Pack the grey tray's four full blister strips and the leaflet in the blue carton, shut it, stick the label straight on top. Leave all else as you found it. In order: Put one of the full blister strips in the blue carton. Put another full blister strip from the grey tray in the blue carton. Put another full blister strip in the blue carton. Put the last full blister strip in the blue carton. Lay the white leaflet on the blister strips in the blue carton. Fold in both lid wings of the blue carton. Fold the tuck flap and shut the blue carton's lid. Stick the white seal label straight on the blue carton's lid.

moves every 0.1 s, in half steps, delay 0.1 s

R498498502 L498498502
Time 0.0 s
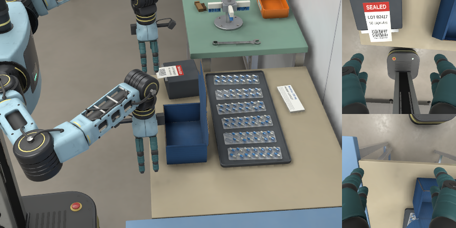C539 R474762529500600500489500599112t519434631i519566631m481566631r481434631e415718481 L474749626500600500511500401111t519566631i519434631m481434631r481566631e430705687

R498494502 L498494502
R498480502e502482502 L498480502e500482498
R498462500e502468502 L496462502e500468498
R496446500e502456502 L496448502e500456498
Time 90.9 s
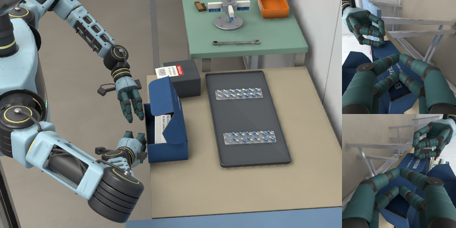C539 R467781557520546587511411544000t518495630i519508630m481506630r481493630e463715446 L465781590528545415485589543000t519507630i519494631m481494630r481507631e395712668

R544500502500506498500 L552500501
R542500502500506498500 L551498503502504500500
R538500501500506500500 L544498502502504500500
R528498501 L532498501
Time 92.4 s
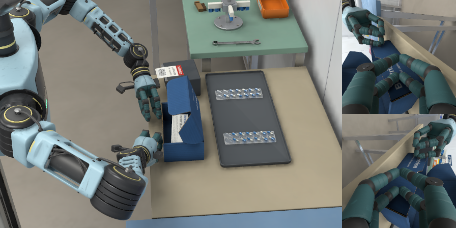C539 R477781558523546586513411544000t518494630i519508630m481506630r481493630e463714447 L477781591525546415486589544000t519507630i519494630m481494630r481507630e405713665

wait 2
R496496496 L494498503
R491494491500498498500 L489496507502502498500
R482484478499490494500 L476486518509506491500r500496499
R475474466497478490500 L469474531518512482500
R476458452492464483500i500496499 L470454545535522469500t500502500i500499500m500499500r500500499
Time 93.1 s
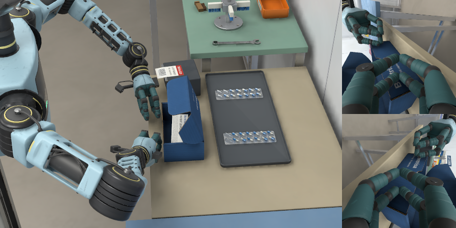C539 R476780556522546586510411545000t518494630i519508630m481506630r481493630e461712443 L474780593525547416490588546000t519507630i519494630m481494630r481507630e401711666

R481448448488454475500 L476440550550530457500t500510501i500491501m500492501r500507500
R489442447483452467500 L493430551564538448500t500514501i500486501m500488501r500512501
R496440452478452462500i500497499m500497499r500503499 L508428545569540445500i500487501m500489501r500511501
R504440459472456456500t500498500i500501499m500501499r500499499 L522430540571542443500t500506500i500492500m500493500
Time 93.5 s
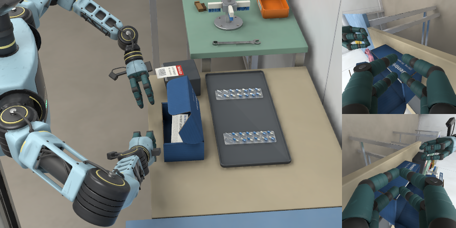C539 R472773548509549587489414550000t518494630i519507630m481506630r481493630e456706436 L471772600525562425515574566011t519515631i519488631m481488631r481512631e393705668

R509444465468460455500t500491500i500508500m500509500r500492500e488404503 L531432535571542441500t500501500i500497500r500503500
R513448469464466453500t500486501i500512501m500513501r500488501e486414505 L543434530571542441500t500499500
R516452472461470451500m500512501r500489501e485430507 L551440525569542441500i500501500
R520456474459474450500e487440507 L560450519563538446500t500499500e529468491
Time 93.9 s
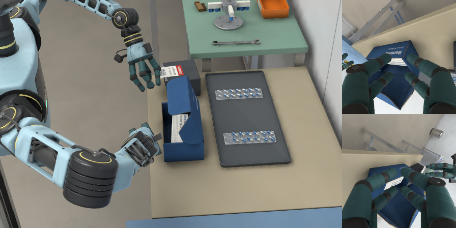C539 R474763541503564577451433557014t518484631i519515631m481515631r481486631e452688435 L477760608535580452555524580023t519520631i519480631m481482631r481519631e391700669

R524460478459478450500t500498500m500503500r500497500e491454509 L561464510554532455500t500499500
R527464484459482450500i500501500e497468510 L551480505539522466500
R529468487457484448500t500501500e507478515 L534494499524514480500t500499500i500501500r500499500
R533474491457488448500m500499500e518486524 L518500498513506489500
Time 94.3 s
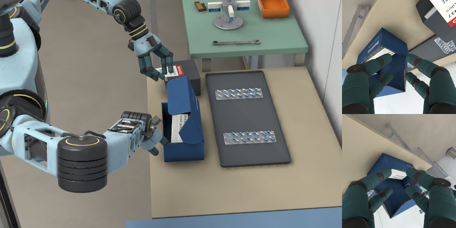C539 R478756537515578561428466561022t518480631i519519631m481519631r481481631e451681437 L487754611548582469570485569022t519519631i519481631m481482631r481519631e397695667

R538478497457494448500i500499500r500501500e529490533
R542488502460498453500t500501500e542498546
R547494508464502457500e549504554
R543500510473506468500e545504550 L498498498
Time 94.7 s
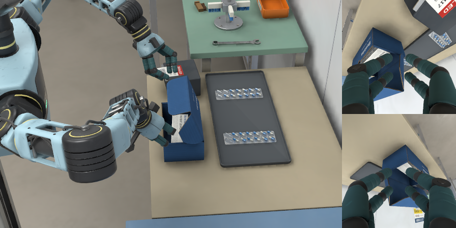C539 R486753536537583542421504561021t518481631i519519631m481519631r481482631e457680444 L489755611550582471571480567020t519518631i519482631m481482631r481518631e398695667

R533504509482506480500e532500543
R518504504
R506502501
hold
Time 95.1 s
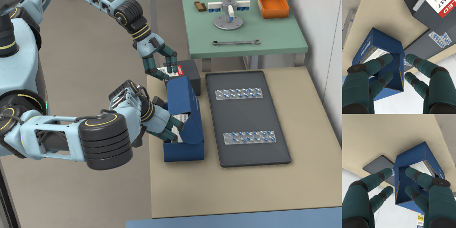C539 R492754537548582532424520562020t518482631i519518631m481518631r481482631e461680449 L489755611550582471571480568020t519518631i519482631m481482631r481518631e398695667

hold
hold
R500504500 L502504500
R504508504 L504508498
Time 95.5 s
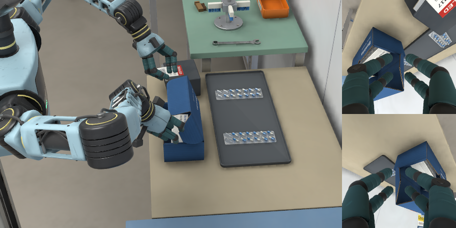C539 R492754538548582532424520562020t518482631i519518631m481518631r481482631e461680449 L489755611550582471571480568020t519518631i519482631m481482631r481518631e398695667

R509516505 L510516495
R513524509t500505500i500495500m500495500r500505500 L516522495t500495500i500505500m500505500r500495500
R515528511 L518528494500500502500
R515528511t500505500i500495500m500495500 L517528492t500495500i500505500r500495500
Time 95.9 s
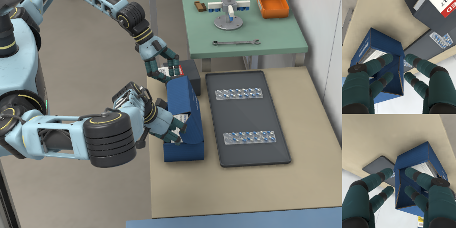C539 R494757539548582532424520562016t518484631i519517631m481517631r481484631e462681451 L491758610550582471571480568016t519516631i519483631m481483631r481516631e400695667

R511522507t500505500i500495500m500495500r500505500 L513520493t500495500i500505500m500505500r500495500
R508516503t500505500i500495500m500495500r500505500 L507514493t500495500i500505500m500505500r500495500
R502508502t500505500i500495500m500495500r500505500 Lt500495500i500505500m500505500r500495500
Rt500505500i500495500m500495500r500505500 Lt500495500i500505500m500505500r500495500
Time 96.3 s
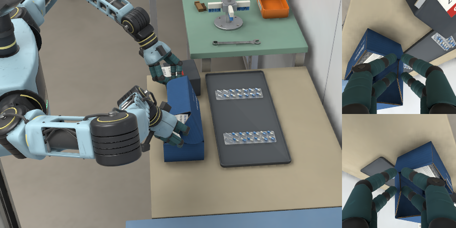C539 R496761540548582532424520562004t518490631i519511631m481511631r481489631e465683453 L493761609549582471571481567005t519510631i519489631m481489631r481510631e404695665

Rt500505500i500495500m500495500r500505500 Lt500495500i500505500m500505500r500495500
Ri500495500m500495500r500505500 Lt500496500i500505500m500505500r500496500
Rt500502499i500496498m500496498r500504498 Lt500498499i500503498m500503498r500496498
Ri500495497m500495497r500504497 Lt500498498i500504497m500505497r500495497
R498500500502504500500 L498500496498498498500i500504497m500504497
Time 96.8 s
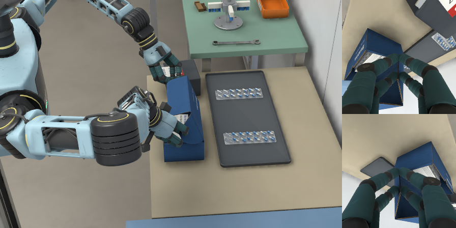C539 R496761540548582532424520562000t518494632i519507632m481508632r481492632e465684454 L493761609549582471571481567000t519506632i519493632m481492632r481508632e404695665

R496500504502506498500i500496498r500504498 L495500494498496498500
R493498509502512496500m500496498 L493500489498490496500
R491498513503516494500 L493498485497484494500
R490498519505520491500 L492498479497480492500
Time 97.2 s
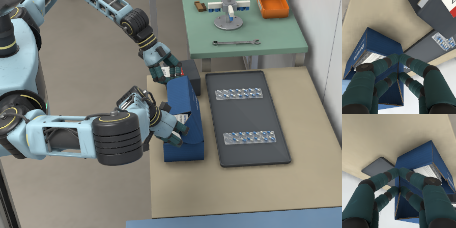C539 R496761541550581530427520566000t518493631i519507631m481507631r481492631e466684456 L493762608552581472568481570000t519506630i519493630m481492631r481507631e404696665

R490498521505522491500 L492498477495478490500
R490498523505524489500 L492498475495476488500
R492498525505524489500 L491498473495476488500
R492500527505524488500 L493500470497476488500e518504496
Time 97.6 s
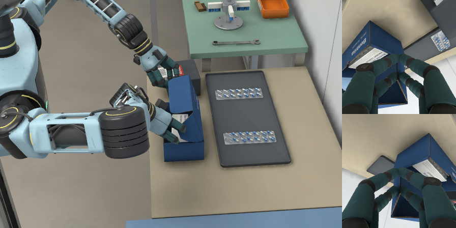C539 R494761545558577525438522575000t518493631i519506631m481507631r481492631e470686464 L492761605559577478557479579000t519506630i519493630m481492630r481507631e405697665

R492500527505524488500 L493500470497478488500e523506492
R494502525503520490500 L495500472497478490500e525506492
R494502523503518492500 L496500474497482490500e527506489
R496500518501512494500 L498500478497486492500e523504492
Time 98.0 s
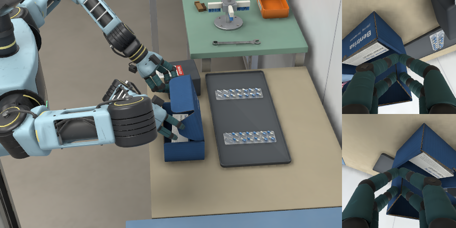C539 R494761549565573519449524583000t518493631i519506631m481507631r481491631e472687471 L492762601566574484546477586000t519506630i519493630m481492631r481508631e408698664

R495500512501508494500 L498498482499492494500e519502492
Le512504495
R496500502502502498500 L497498494500498498500
R498498500
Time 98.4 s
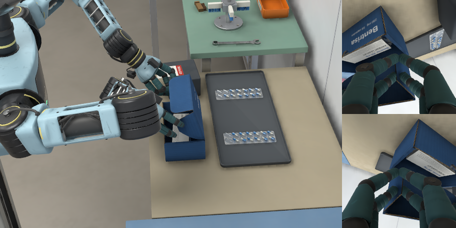C539 R493761551569571516455524586000t518493631i519507631m481508631r481491631e474688477 L492762598569571488539476589000t519506630i519493630m481491631r481508631e411699663

R498500498500500500500
hold
R498500498
R496502498 L496502498
R494504499500500498500 L494506499
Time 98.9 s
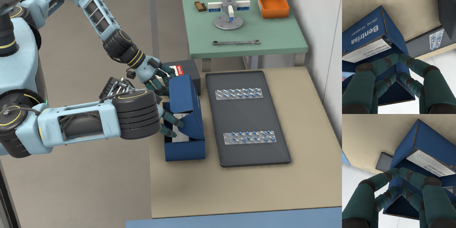C539 R493762551569571516456524586000t518493631i519507631m481508631r481491631e474688477 L492762598570571488538477589000t519506630i519493630m481491631r481508631e411699663

R492512499 L492512501500502498500
R488516499502500496500 L490516501500502496500
R488520497501498494500 L488520503499504494500
R486520495501498492500 L486520503499504492500
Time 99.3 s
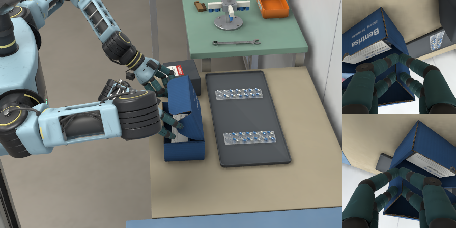C539 R492764551570570516456524586000t518493631i519507631m481508631r481491631e474690479 L491764598571570488539476589000t519506630i519493630m481491631r481508631e409701664

R488518495 L488518503e487524507
R489514495502498496500 L490514501500502496500e488522505
Rt500499499i500500499m500499499r500502499e500500502 Lt500501500i500501500m500502499r500498499e494516505
Rt500494500i500505500m500504500r500497500 Lt500506500i500495500m500497500r500504500
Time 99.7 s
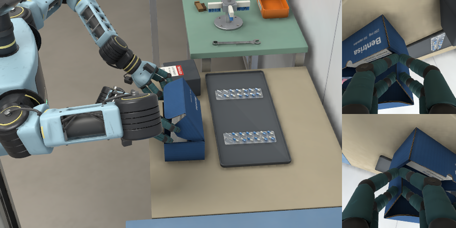C539 R490767551572567517456525586000t518493631i519507631m481508631r481491631e475692480 L489767599573567486539476589000t519506631i519493630m481491631r481508631e407705665

Rt500491500i500509500m500508500r500493500 L498498498t500509500i500491500m500493500r500508500
Rm500508500r500493500 Li500491500m500493500r500508500
Rr500494500 Lr500507500
Rm500502500r500496500 Lr500505500
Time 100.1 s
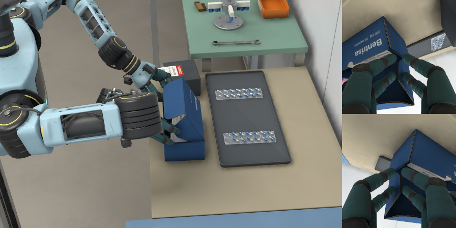C539 R490767551572567518456525586011t518486631i519513631m481514631r481486631e475691480 L489767599573567486540475588011t519514631i519487630m481486631r481514631e407705665

Lm500499500
Lr500501500
Rr500501500 Lr500498500
hold
R496496496r500502500 L494494501
R489492495500498500500 L488490503500502500500
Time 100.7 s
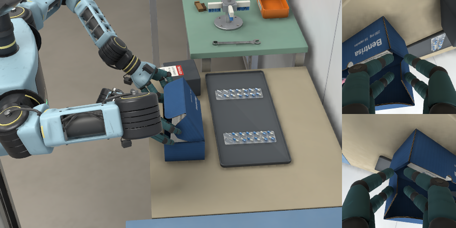C539 R490767551572567518456525586015t518484631i519516631m481516631r481482631e475691480 L489767599573567486540475588015t519515631i519484631m481484631r481517631e407705665

R481484486500492500500 L479484514500510500500
R476480476500482500500 L472480527502520500500
R478480462500462500500 L472480545502536500500
R485484451498442500500e459482363 L477482558502548500500
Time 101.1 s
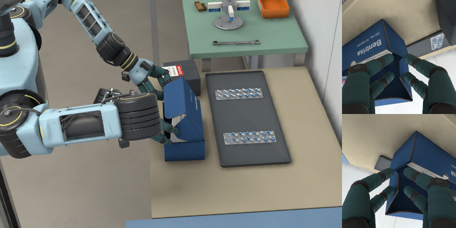C539 R488765549571567521452525584015t518484631i519516631m481516631r481484631e474689477 L486765601572567483544475586015t519515631i519484631m481484631r481516631e401704667

R495490442498426500500e431506318 L487474559502550502500
R505494441500418502500e402532302 L494458547506546501500t500507500i500494500m500494500r500506500
R521498446507426507500e397530337 L497434510515542509500t500519500i500482500m500482500r500518500
R540500456511442515500t500505500i500496500m500495500r500505500e416516391 L494420474523538514500t500521500i500479500m500479500r500521500
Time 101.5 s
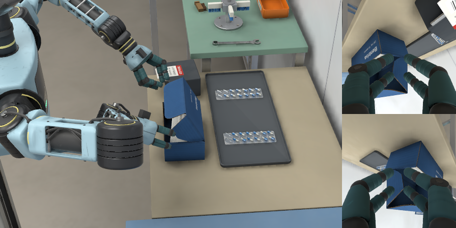C539 R487763540555568548420525555015t518484631i519516631m481516631r481484631e460691442 L483760611563569464568474569021t519519631i519481631m481481631r481519631e385703669

R562500476519470528500e460492457 L497420444532534519500t500516500
R576500493522494540500i500496500r500505500e501472510 L500432430536532521500i500491500e598442479
R581498505522510546500t500505500i500496500m500495500r500505500e526456544 L505444425538528521500
R577498509520516542500t500505500i500496500m500495500r500505500e532476543 L510460429534526519500
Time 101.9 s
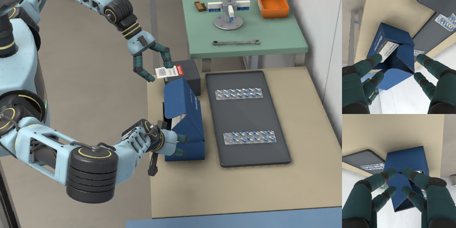C539 R496764536532570563409505541007t518489631i519512631m481511631r481489631e456687440 L483747603547581467583472549058t519538631i519463631m481463631r481537631e398693667

R569498510520518540500t500505500i500496500m500495500r500505500e526524522 L510472433532524517500
R557500509518516541500t500504500i500496500m500495500r500505500e520562504 L510480435528522516500
R555504509520516546500i500496500e520576504 L514484428530522515500
R568508514525520558500t500501500i500499500m500499500r500502500e532584525 L520486410536526519500
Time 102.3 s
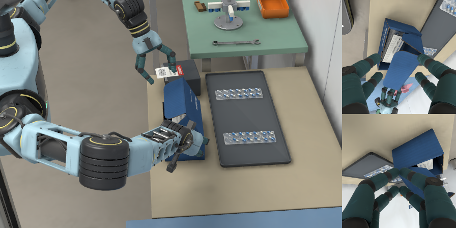C539 R509764538521570568416478549000t518494631i519508631m481507631r481493632e460694442 L485743592534591477591474531059t519538631i519462631m481462631r481538631e415684658

R581512527531526572500t500505498i500494498m500493497r500508497 L526492393540530522500
R584518542535530579500r500507497e547598570 L530502391538530521500
R574524558536532583500t500506498i500492497m500492496r500509496e544606588 L527514403532526517500
R555534573536530581500t500504498i500495497m500494497r500506497e536614603 L520516434521518510500
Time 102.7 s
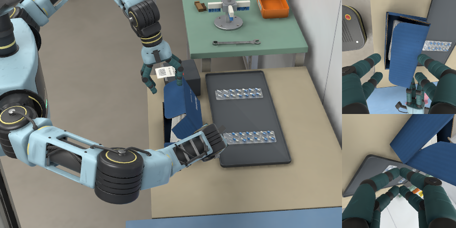C539 R522767543504563577441439553000t518495631i519508631m481506631r481494632e468709453 L489742575519598494598482510059t519538631i519462631m481462631r481538631e435677637

R532538583533528577500e522610608 L511514465
R502544590528526566500i500495498e509598596 L503508488
R482544588521522552500t500503499e497582577 L498504498500502500500
R471538577513514535500r500505497e489562555
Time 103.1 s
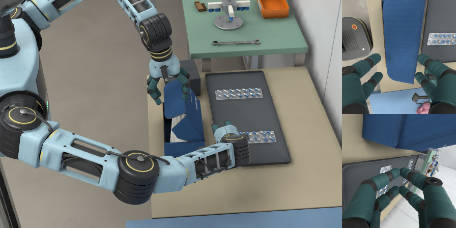C539 R527773557492547588483413545000t518496631i519508631m481506631r481494631e470726469 L492745568515599500599485503059t519538631i519462631m481462631r481538631e439677630

R469528559508508519500m500495498e490546539 L498500500500500500500
R476518540t500503499i500495498e492530525
R484510524e493520515
R491504511r500505498
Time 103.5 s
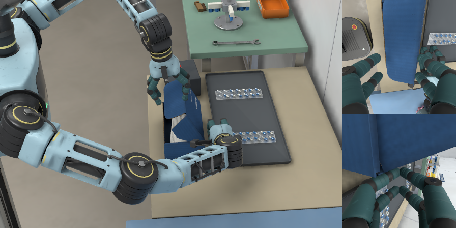C539 R523778567491542590496409542000t518495631i519508631m481506631r481494631e469732474 L492745568515599500599485503059t519538631i519462631m481462631r481538631e439677630

hold
Rt500502499
Rm500496498
Ri500496498
Rt500502498
hold
R496496500r500504498
hold
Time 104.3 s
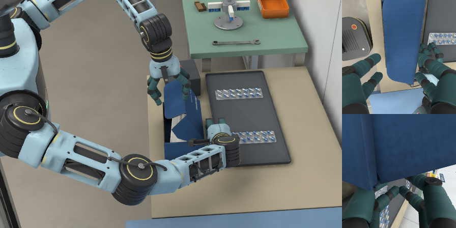C539 R523778568491542590496409542000t518495631i519508631m481506631r481494631e468733474 L492745568515599500599485503059t519538631i519462631m481462631r481538631e439677630

hold
hold
R496498500 L500504502
R492500501498502500500 L506508501500500502500
R490500501 L512518503500502504500
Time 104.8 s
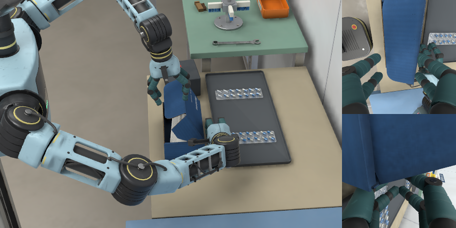C539 R522778568491542590496409542000t518495630i519508631m481506631r481494631e468733473 L492745568515599500599485503059t519538631i519462631m481462631r481538631e440678630

R492500501 L518524502501502506500
Rm500497498 L516526503500502500500
L512526503499500492500t500499500i500501500m500501500r500499500
R496498500 L506522503500500480500t500495500i500507500m500507500r500493500
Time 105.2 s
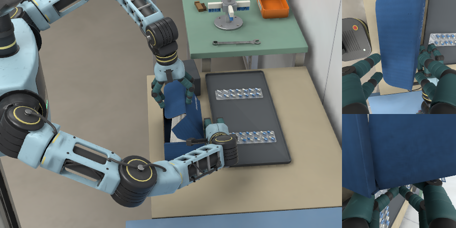C539 R522778568492543590496410543000t518495630i519508631m481506631r481494631e468733472 L495749569513599500599487502059t519538631i519462631m481462631r481538631e441680628

L500518502502500474500t500499500i500501500m500501500r500499500
L498516500502500474500t500495500i500507500m500507500r500493500
Ri500497498 L496518500500500482500t500501500i500499500m500499500r500501500
Rt500502499 L500522500499500492500
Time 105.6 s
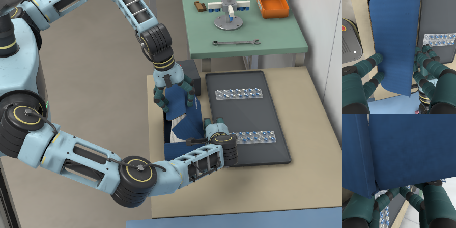C539 R521778568492543590496410543000t518495630i519508631m481507630r481494631e468733472 L496753569527596501596473502051t519534631i519467631m481466631r481534631e440679630

L500526500498500500500
L502528500498500504500
L500528500501500506500
L500526500i500499500
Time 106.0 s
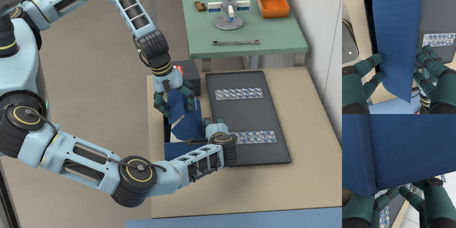C539 R521778568492543590496410543000t518495630i519508630m481507630r481494631e468733472 L497757569527596500596473502054t519536631i519465631m481465631r481535631e441682630

L498526500
L498526500
Ri500497499r500503498 L496524500500500498500
L494520501500500496500
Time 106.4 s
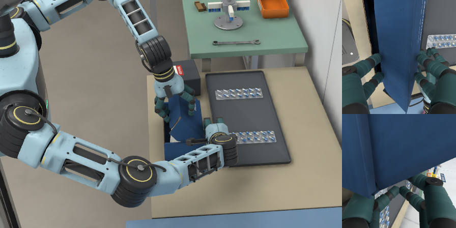C539 R521778568492543590496410543000t518495630i519508630m481507630r481494631e468733472 L497762569525597501597475502055t519536631i519464631m481465631r481535631e442684629

L496514500
hold
hold
Lt500499500
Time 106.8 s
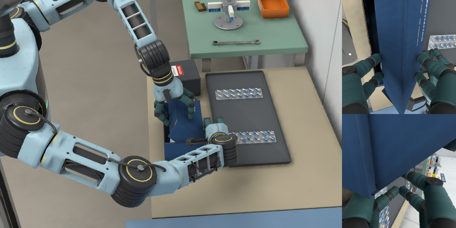C539 R521778568492543590496410543000t518495630i519508630m481507630r481494630e468733472 L496764569527596501596473502055t519536631i519464631m481464631r481536631e443684629

hold
hold
L496504500500500498500
L494508501
L490514501
